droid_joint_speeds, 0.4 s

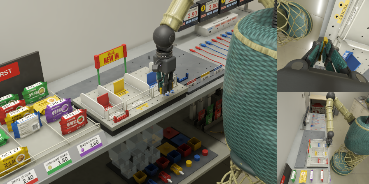R joints 129 12 53 128 -69 -49 7, 482 67 61, 0 -1 -100, 100 -4 0, 10. Torso joints 613. Camera -571 1155 975, 64 -57 -52, -68 -73 -4

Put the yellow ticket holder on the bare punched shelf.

[-0.15, -0.38, 0.16, -0.42, 0.14, -0.08, 0.01, 0.94, 0.000]
